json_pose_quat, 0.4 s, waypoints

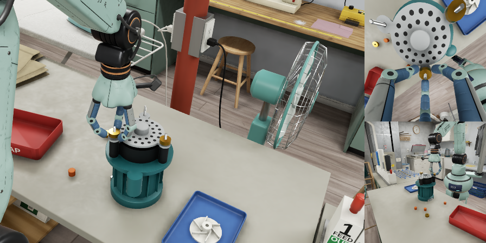R 374 -113 215, 1 0 -100, -99 12 -1, 30, tips 0 -23 146, 20 12 146, -20 11 146. Base. Camera -286 -227 733, 82 -4 -58, 4 -99 13
{"arm": {"position": [0.374, -0.113, 0.215], "rotation": [0.002, -0.662, 0.750, -0.005], "gripper": 0.030, "thumb": [0.000, -0.023, 0.146], "index": [0.020, 0.012, 0.146], "middle": [-0.020, 0.011, 0.146]}, "base": [0.000, 0.000, 0.000]}

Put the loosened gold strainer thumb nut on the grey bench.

{"arm": {"rotation": [0.003, -0.671, 0.741, -0.006], "gripper": 0.022, "thumb": [0.000, -0.018, 0.146], "index": [0.016, 0.010, 0.146], "middle": [-0.017, 0.009, 0.146]}}
